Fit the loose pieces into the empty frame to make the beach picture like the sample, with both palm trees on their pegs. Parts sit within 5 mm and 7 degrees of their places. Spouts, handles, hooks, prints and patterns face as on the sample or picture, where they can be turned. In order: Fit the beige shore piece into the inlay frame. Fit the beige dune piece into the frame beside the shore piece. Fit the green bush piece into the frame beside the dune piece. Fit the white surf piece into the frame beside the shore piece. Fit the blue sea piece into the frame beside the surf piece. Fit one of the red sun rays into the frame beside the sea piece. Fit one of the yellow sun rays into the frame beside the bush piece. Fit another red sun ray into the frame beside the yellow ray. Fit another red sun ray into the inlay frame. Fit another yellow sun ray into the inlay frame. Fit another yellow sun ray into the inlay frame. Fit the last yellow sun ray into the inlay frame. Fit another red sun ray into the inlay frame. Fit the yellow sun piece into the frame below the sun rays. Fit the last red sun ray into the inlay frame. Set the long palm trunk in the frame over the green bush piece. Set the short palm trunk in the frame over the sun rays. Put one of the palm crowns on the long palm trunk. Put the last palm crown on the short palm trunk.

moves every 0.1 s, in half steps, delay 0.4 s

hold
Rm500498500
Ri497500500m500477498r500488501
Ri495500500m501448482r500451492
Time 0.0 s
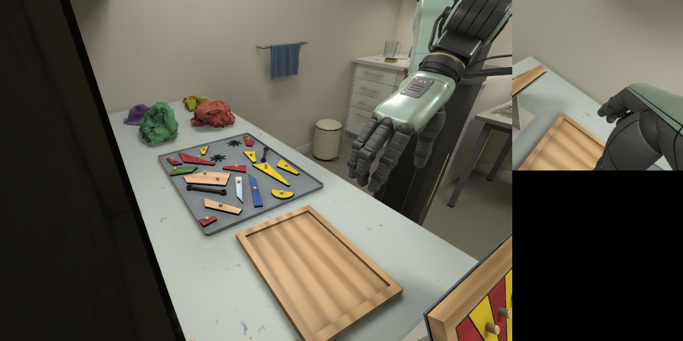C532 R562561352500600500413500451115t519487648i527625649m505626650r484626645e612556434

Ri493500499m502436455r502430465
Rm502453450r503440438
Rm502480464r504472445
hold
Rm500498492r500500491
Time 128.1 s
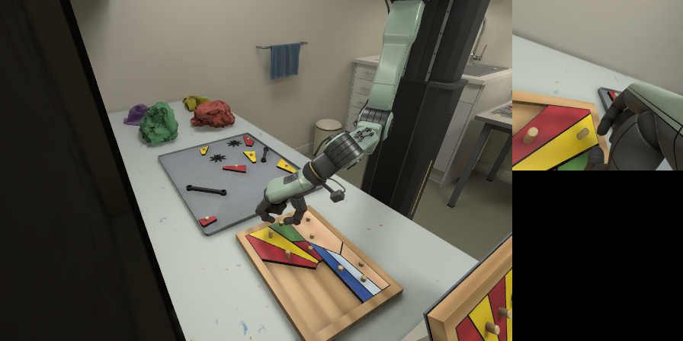C532 R513624389493600502401493511009t522536628i523577631m508552589r487548580e597582458

R483500601500476500500
R483500597500478500500
R484500593501480498500
R485500591503480499500
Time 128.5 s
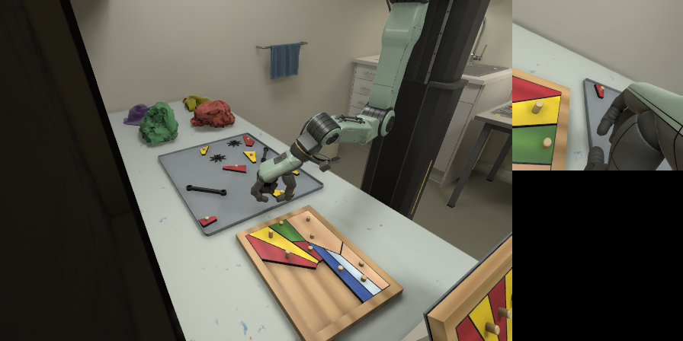C532 R509623412494600500400494492009t522536628i523577631m508552589r487548580e605585474

R484500589502478501500
R485500587500478500500
R485500587501480498500
R484500589503480499500
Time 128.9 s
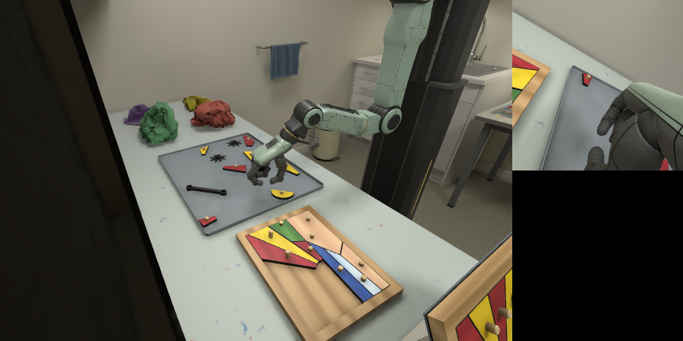C532 R505623434495600498403495475009t522536628i523577631m508552589r487548580e613585480

R482500592503478499500
R483500597503476499500
R484502600503476499500
R484502600501476498500
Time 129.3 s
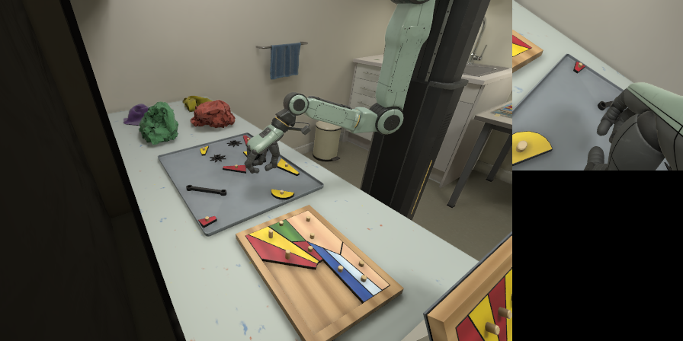C532 R502623453496600497409495459009t522536628i523577631m508552589r487548580e614585480

R481502601501476498500
R481502601503476499500
R483504601503476499500
R483504601503476499500
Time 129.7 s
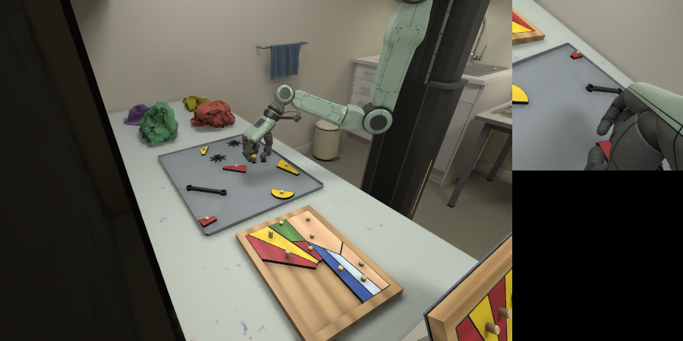C532 R498623475496600497418495444009t522536628i523577631m508552589r487548580e605585481

R481502601503478499500
R481502601501476498500
R484504600501476498500
R485504598502478501500
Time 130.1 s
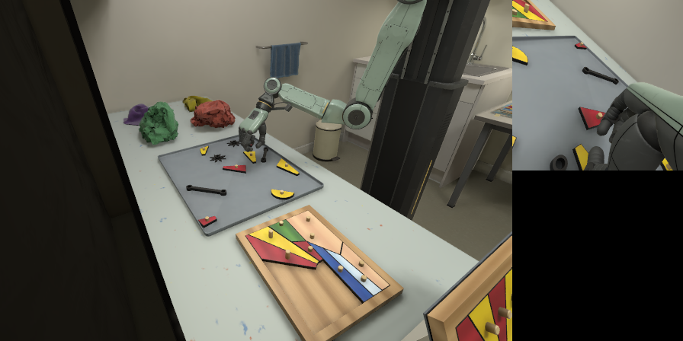C532 R495624498497600497430496429009t522536628i523577631m508552589r487548580e591583489

R485506591502478501500
R485506581503480499500
R489508561503486499500
R493510543502490501500
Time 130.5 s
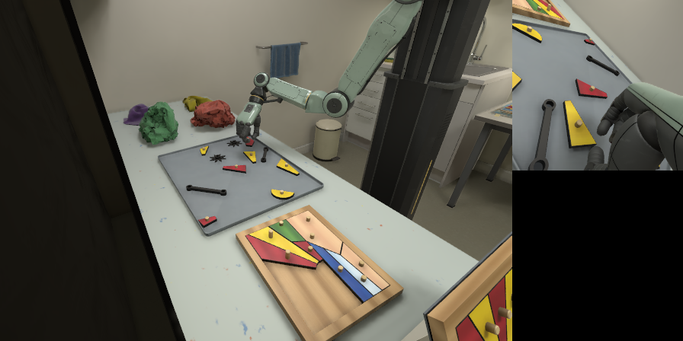C532 R491625520498600496444496417009t522536628i523577631m508552589r487548580e576576503

R495510526502494501500
R496506514
R499504506
hold
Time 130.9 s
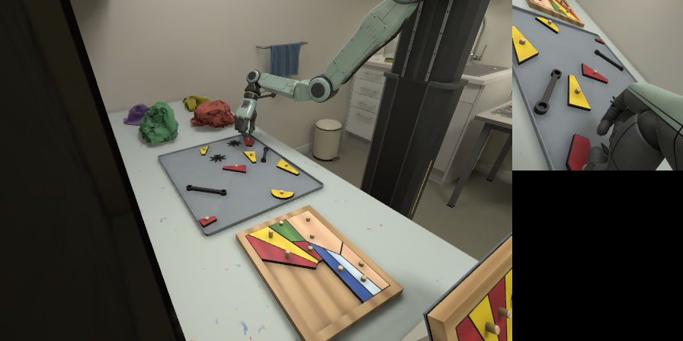C532 R488626538499600496457496410009t522536628i523577631m508552589r487548580e564566517

hold
hold
R499510497500498500500
R499520497
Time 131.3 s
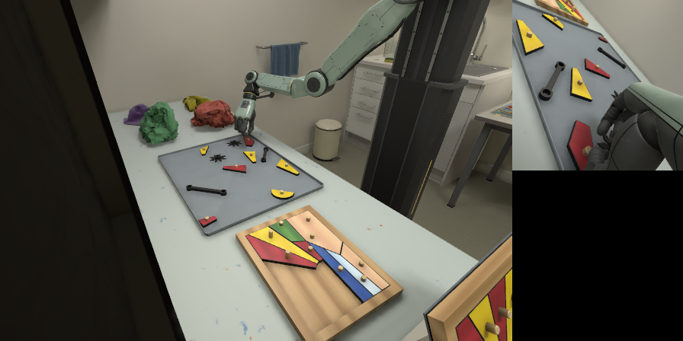C532 R487628542498600497460496409009t522536628i523577631m508552589r487548580e562562520

R498524499
R500526500
R500522500
R500516500
R500508500
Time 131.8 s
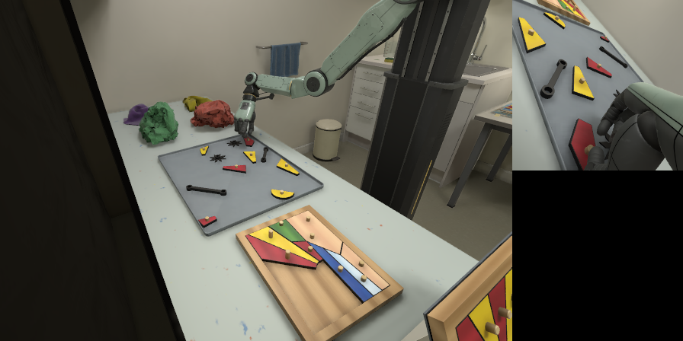C532 R487630542498600497460496408009t522536628i523577631m508552589r487548580e561562520

R500504500
hold
R500500500
hold
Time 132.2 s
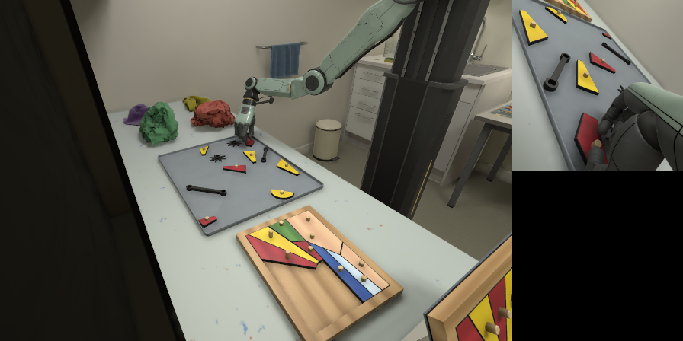C532 R487635542499600497460496408009t522536628i523577631m508552589r487548580e560561521

hold
Rt500503500i500496500
Rt500504500i501495500
Ri501495500
Ri501495500
Ri500495500
Rt500501500i500495500
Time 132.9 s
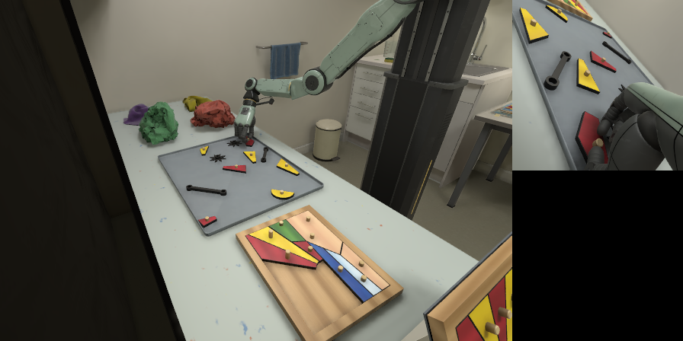C532 R487636542498600497460496408009t522537628i523576631m508552589r487548580e560561521

Rt500498500i500495500
Rt500501500i500498499
Rt501505498i501496497m500500498r500500497
Rt501509496i501494496m500500496r500500496
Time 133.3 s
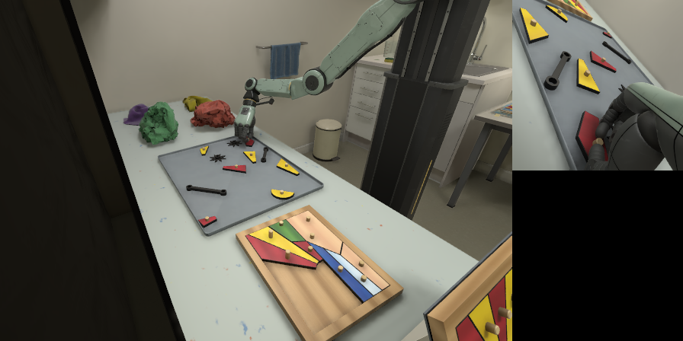C532 R487636542498600497460496408002t522540628i524570631m508552589r487548580e560561521

R500498500t501509496i501493496
R500494500t501509496i502492496m500500496r500500496
R500488500m500500496
R500480500m500500496r500500497
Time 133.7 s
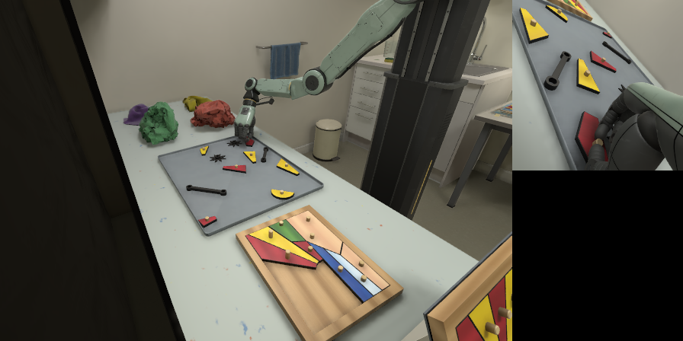C532 R487636542498600497460496408000t522540628i525567630m508552588r487548578e560561521

R501474498t501508497i501492496m500500496r500501497
R501468498
R500468500m500500496r500501497
R500472500
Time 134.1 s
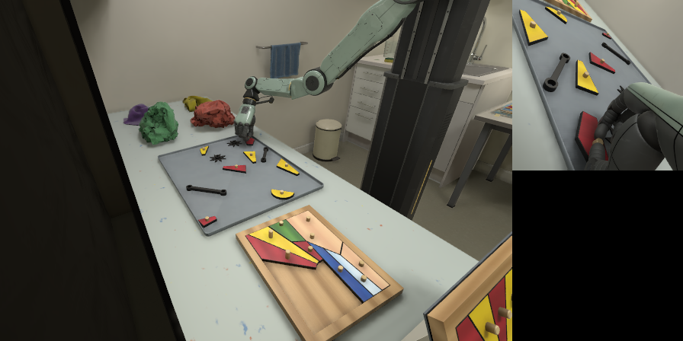C532 R487634542498600497460496408000t522541628i526567630m508552583r487549574e560561521

R500478500m500501497r500501497
R500486500
R500492500
Rm500501499r499501499
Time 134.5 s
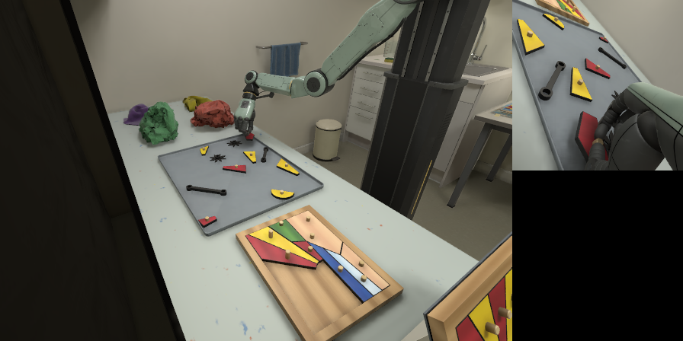C532 R487627542498600497460496408000t522541628i525567630m508552578r487550570e561562520

hold
hold
R503498482500502500500
R508498460500504500500
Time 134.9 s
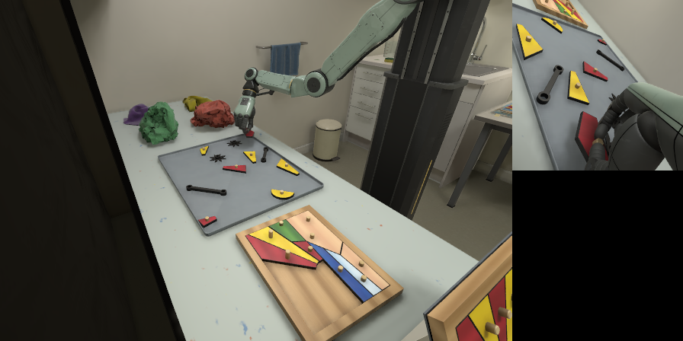C532 R487624542498600497460496408000t522541628i525567630m508553576r487551568e562563520

R514498436500508500500
R519496419500510500500
R522496407499510502500
R522496403497512501500
R521496400497512501500
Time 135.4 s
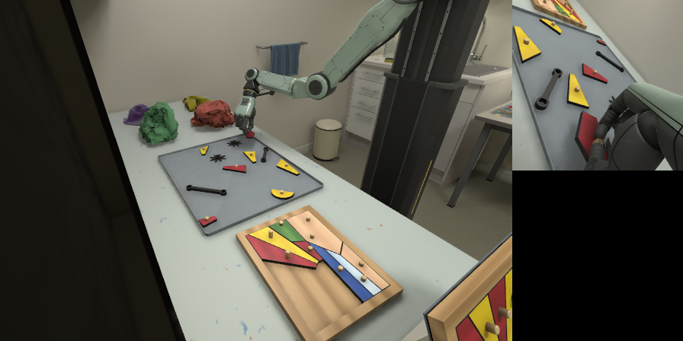C532 R488624538498600497459496409000t522541628i525567630m508554575r486551567e564566517

R521496398497512501500
R523498399497512501500
R523498399497512501500
R521498400499512502500
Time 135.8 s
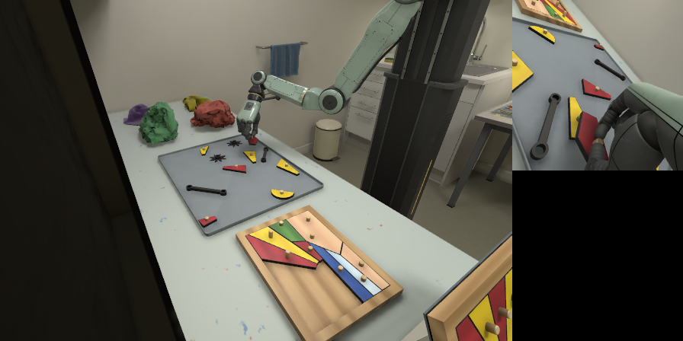C532 R492623518497600497451496413000t522541628i525567630m508554575r486551567e575576503

R521498400499512502500
R523498401497512501500
R523498401497512501500
R523498399497512501500
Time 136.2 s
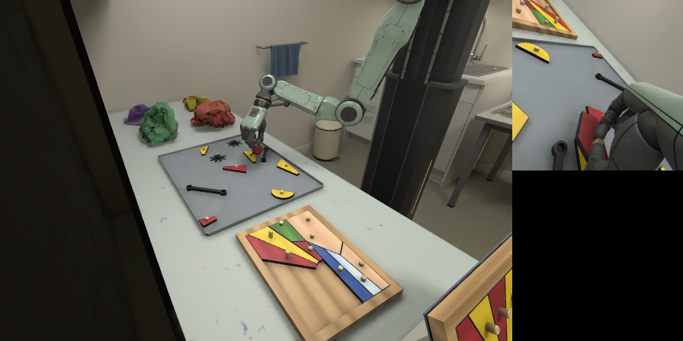C532 R497622495496600497443495418000t522541628i525567630m508554575r486551567e589582490

R523498399497512501500
R521498400499512502500
R521500400499512502500
R523500399497512503500
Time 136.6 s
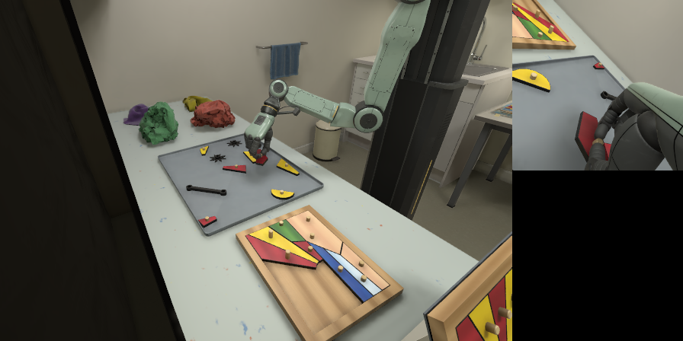C532 R502622473496600497435495424000t522541628i525567630m508554575r486551567e601585482

R523500401497512503500
R521500400499512502500
R521500398499510502500
R521500398497510501500
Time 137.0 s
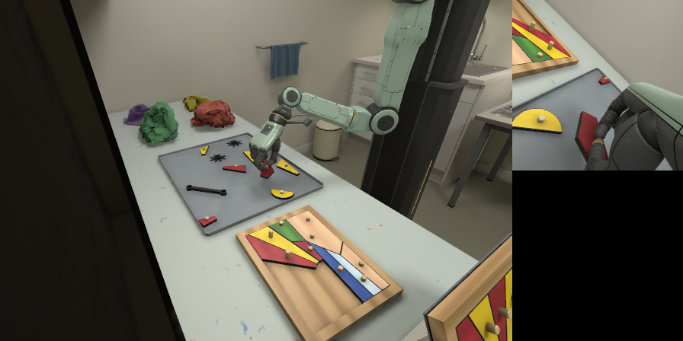C532 R506621450495600498428495430000t522541628i525567630m508554575r486551567e611585479

R521502400497512501500
R521502400497512501500
R521500398497512501500
R521500398500512500500
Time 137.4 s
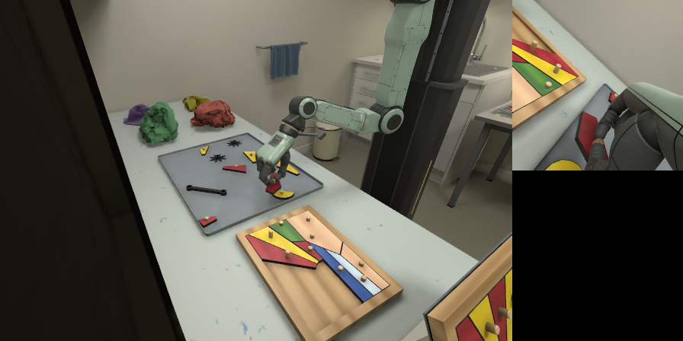C532 R511621428493600498422493437000t522541628i525567630m508554575r486551567e614585481

R521500400500512500500
R521502400498512499500
R523502399498512499500
R523502399498512499500
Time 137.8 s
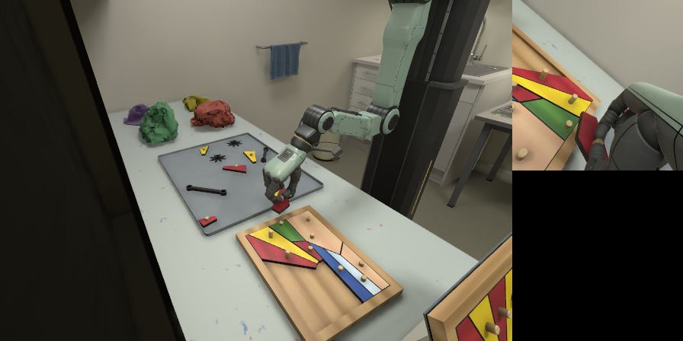C532 R516622405492600498417492445000t522541628i525567630m508554575r486551567e610585478

R521502400497512501500t502508497
R521502400500512500500
R521502400500510500500
R521502398498510499500
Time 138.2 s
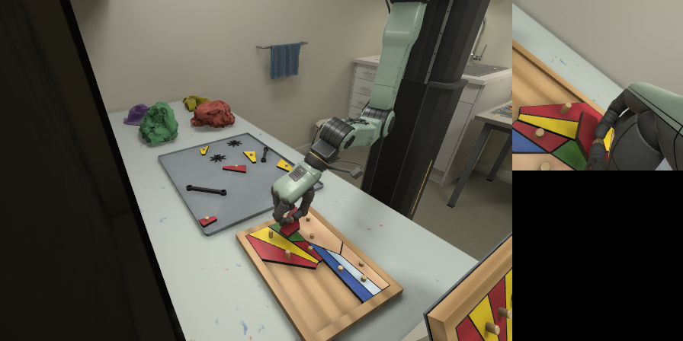C532 R521622382492600499412493453000t522541628i525567630m508554575r486551567e602584467

R523502401498512499500
R521500409500512500500
R518502421500510500500
R514504436498506499500
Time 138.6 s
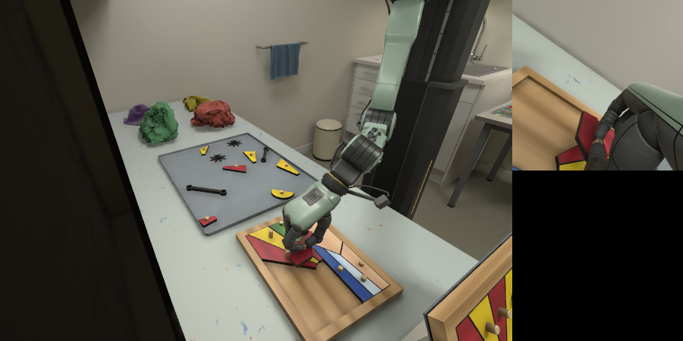C532 R526623360491600500408492462000t523541628i525567630m508554575r486551567e596580451

R509508454497504501500
R505514472
R504518486500502500500
R502520494
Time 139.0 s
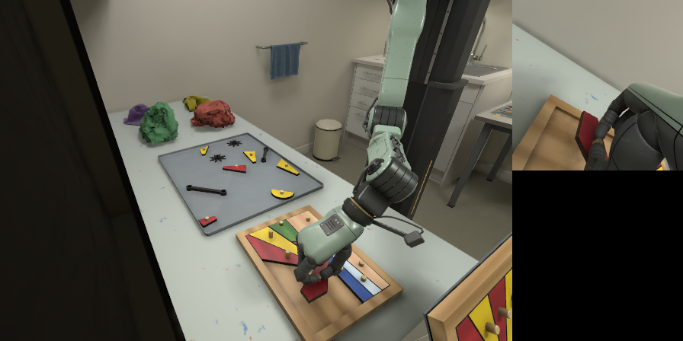C532 R530623339492600501405492470000t523541628i525567630m508554575r486551567e593572432

R501518498
R500514500
R499508502
hold
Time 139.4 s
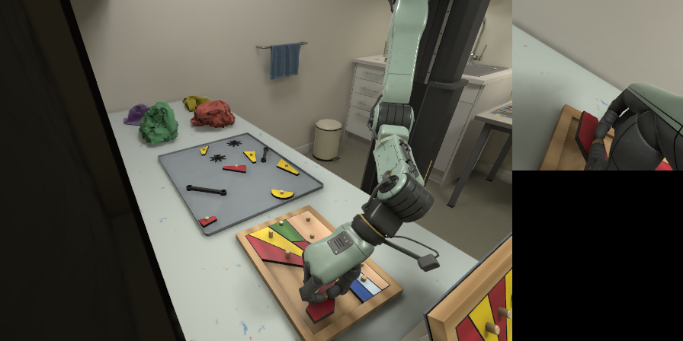C532 R532627332491600501404492473000t523541628i525567630m508554575r486551567e593568425

hold
hold
R500502500500498500500
R499506497500494500500
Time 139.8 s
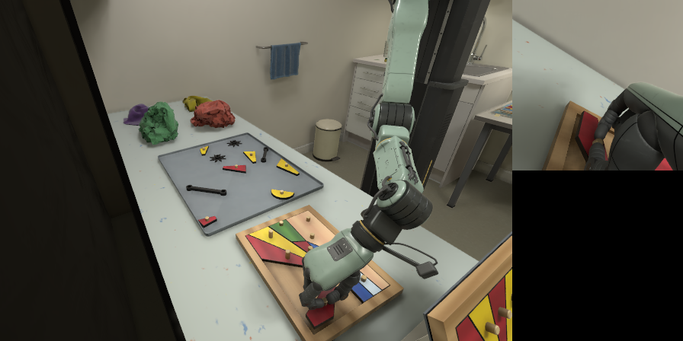C532 R532630332492600501404492473000t523541628i525567630m508554575r486551567e593567425

R498510499500494500500
R500510500
R500508500500498500500
R500508500
R498508499
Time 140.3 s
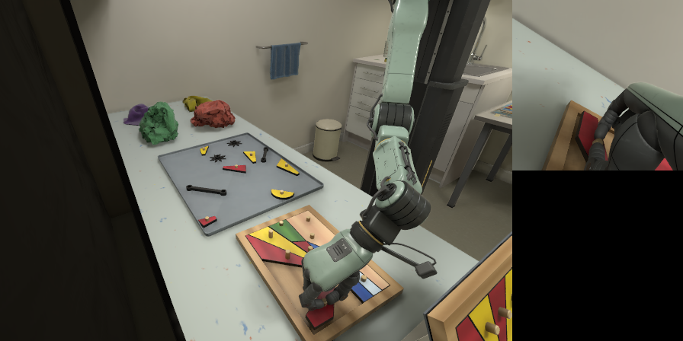C532 R532630331491600501405492471000t523541628i525567630m508554575r486551567e593568425

R498504495
R498502495
R500504496
hold
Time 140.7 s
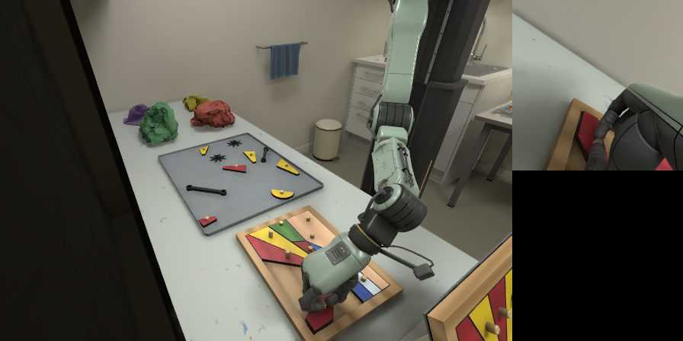C532 R532633331491600501405492469000t523541628i525567630m508554575r486551567e592568425

hold
R500498500t502507497i501494497
R500496500t500503499i500497499
Rt500499500i500501500
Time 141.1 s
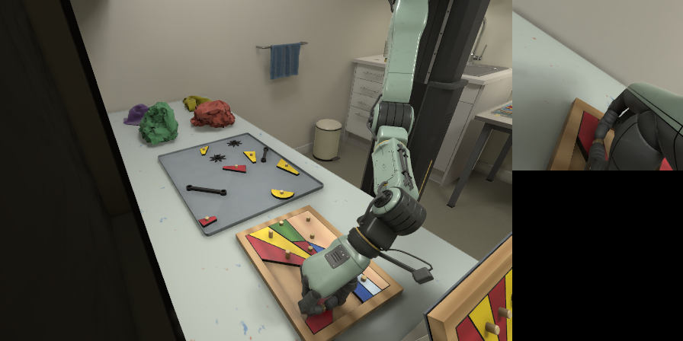C532 R531634331491600501405492469000t523541628i525567630m508554575r486551567e592567424

hold
Rt500499500
Rt500499500i500501500
R500498500t500497500i500503500
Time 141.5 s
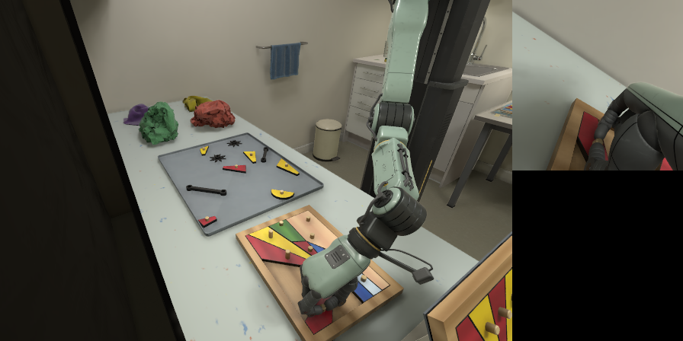C532 R531633330491600501405492469000t523541628i525567631m508554575r486551567e592567424

R500490500t500493500i499509499m500499503r500499503
R500482500t500495500m500499507r501498507
R500476500t500498500i499505500m500500508r501497508
R498472504t500502500m500500507r501498508
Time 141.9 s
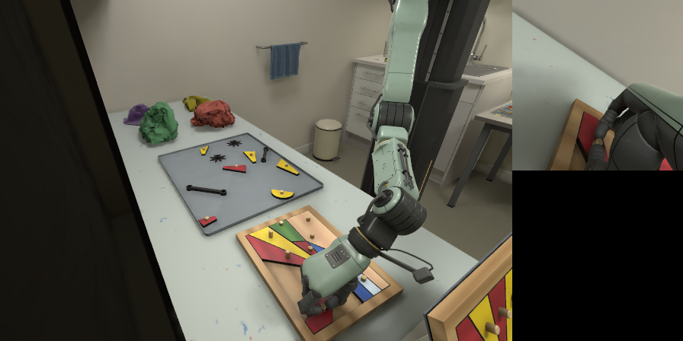C532 R531633330491600501405492469003t522539628i525569631m508554575r486551567e592567424

R497474518501506498500m500500506r500499505
R493480538501512498500m500499505r500500504
R485488561500516500500m500499504
R480490578500522500500
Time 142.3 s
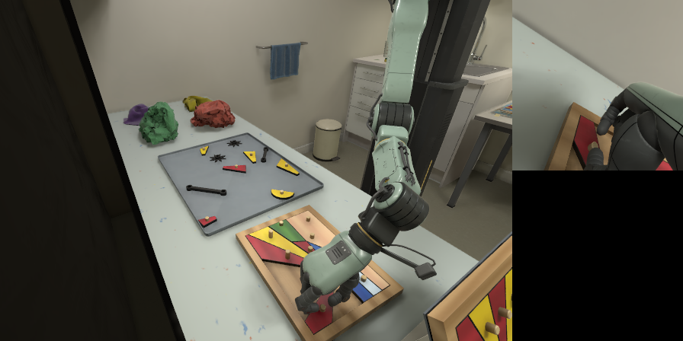C532 R531630330491600500405492469012t522534628i524577630m508553582r487549573e592567425

R479494591501526498500m500500501
R478496597501528498500
R477498601501528498500
R477498601500528500500
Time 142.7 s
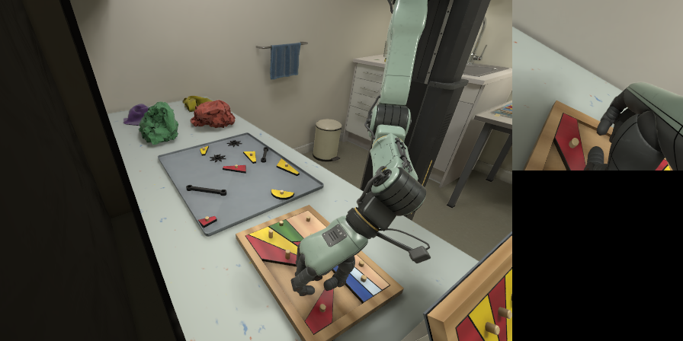C532 R530625338492600501403493477010t522536628i524577631m508552588r487548579e593571430

R477498601500528500500
R477498601501528498500
R476498598501528498500
R476498598503528499500
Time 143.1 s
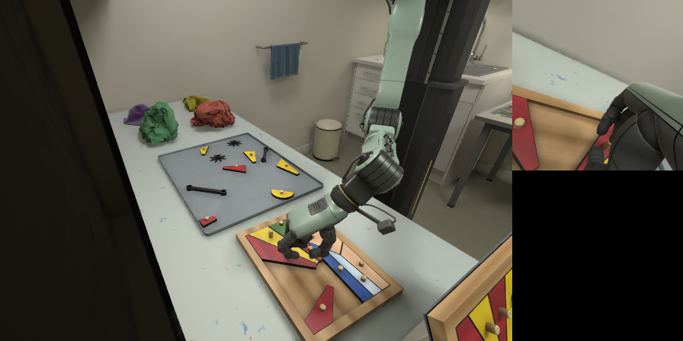C532 R525624360494600502400494497009t522536628i524577631m508552589r487548580e594577442

R477500601503528499500
R477500601500530500500
R477500601500530500500
R477500601500528500500
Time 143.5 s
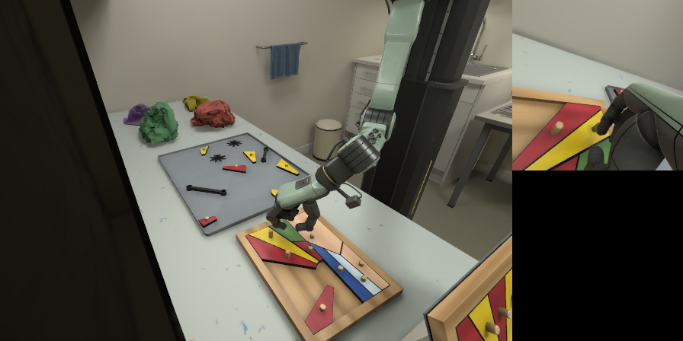C532 R520623382495600501402495518009t522536628i524577631m508552589r487548580e596581453

R477500599500528500500
R477500599502528501500
R477500601502528501500
R477502601500528500500
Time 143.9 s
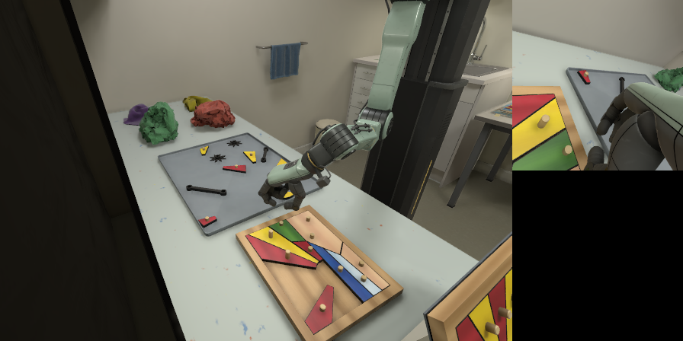C532 R515623404496600502408496539009t522536628i524577631m508552589r487548580e598583462

R477502599500528500500
R476502598502528501500
R477502599502528501500
R477502601503528499500
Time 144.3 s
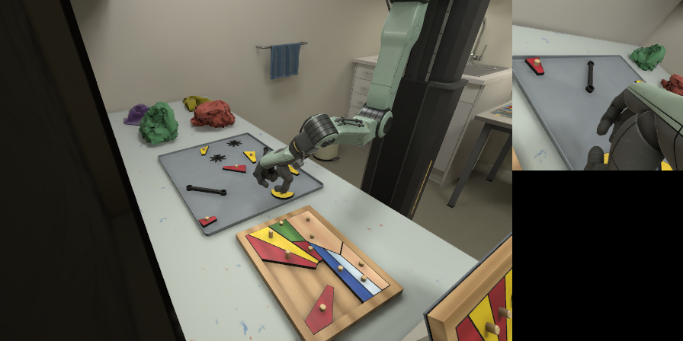C532 R510623427497600502419496558009t522536628i524577631m508552589r487548580e600584469

R477504601503528499500
R476504598502528501500
R476504598502528501500
R477504599502528501500
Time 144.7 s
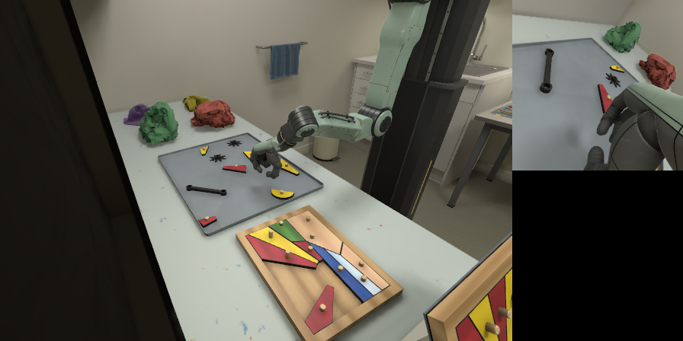C532 R505623449498600502433497574009t522536628i524577631m508552589r487548580e601585473

R477504599502528501500
R476504598504528502500
R476506592504526502500
R481508581502522501500
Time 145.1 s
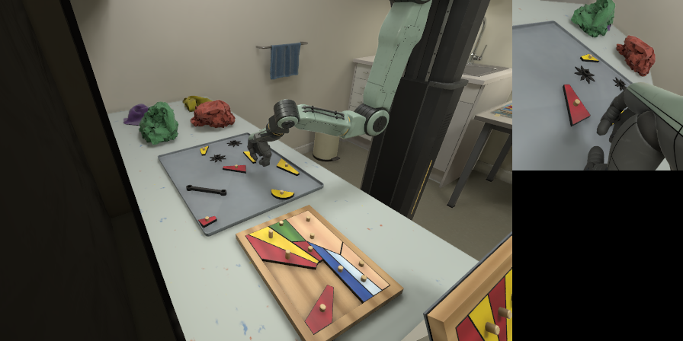C532 R500624472499600502450498587009t522536628i524577631m508552589r487548580e599584475

R484508563502518501500
R487510547502514501500
R492508529502508501500
R496508516502504501500
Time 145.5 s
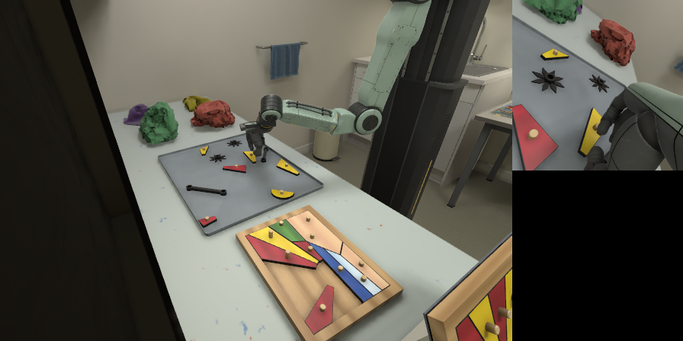C532 R495625493499600503470497595009t522536628i524577631m508552589r487548580e593584477

hold
R499502502
hold
hold
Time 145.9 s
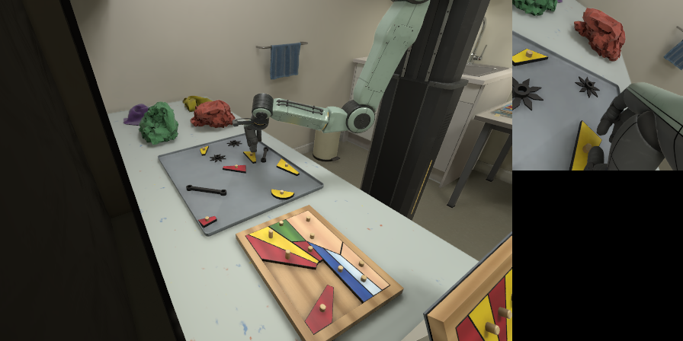C532 R492627504499600503480497598009t522536628i524577631m508552589r487548580e588583478

R500510500
R500520500
R503524499
R503526499
